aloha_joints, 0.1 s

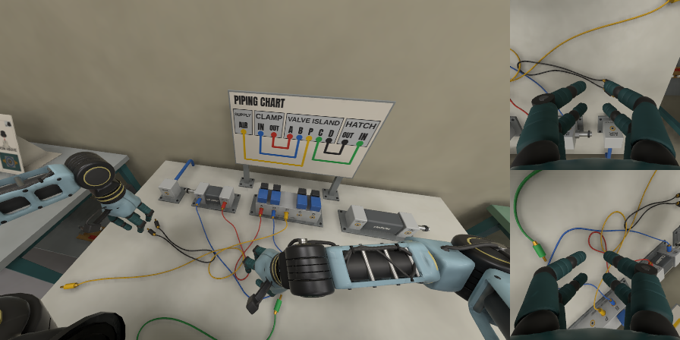R joints 65 30 -91 137 48 -78 48, 280 35 127, 18 38 -91, 47 77 42, 23, tips 19 -20 131, 19 19 131, -19 19 131, -19 -19 131. L joints 69 102 -78 125 88 -80 -67, 331 421 155, 0 1 -100, 0 100 1, 23, tips 19 20 131, 19 -20 131, -19 -20 131, -19 19 131. Torso joints 774. Base. Head 11 43. Camera 134 18 630, 72 14 -68, 19 -98 0
[1.198, 1.788, -1.362, 2.181, 1.539, -1.398, -1.162, 0.21, 0.019, 0.020, 0.131, 0.019, -0.020, 0.131, -0.019, -0.020, 0.131, -0.019, 0.019, 0.131, 1.137, 0.526, -1.596, 2.399, 0.841, -1.355, 0.837, 0.20, 0.019, -0.020, 0.131, 0.019, 0.019, 0.131, -0.019, 0.019, 0.131, -0.019, -0.019, 0.131, 0.774, 0.000, 0.000, 0.000, 0.191, 0.751]

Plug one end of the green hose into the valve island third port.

[1.199, 1.788, -1.361, 2.181, 1.540, -1.399, -1.163, 0.20, 0.019, 0.020, 0.131, 0.019, -0.020, 0.131, -0.019, -0.020, 0.131, -0.019, 0.020, 0.131, 1.148, 0.425, -1.566, 2.400, 1.087, -1.628, 0.751, 0.20, 0.019, -0.020, 0.131, 0.019, 0.019, 0.131, -0.019, 0.019, 0.131, -0.019, -0.019, 0.131, 0.774, 0.000, 0.000, 0.000, 0.191, 0.751]
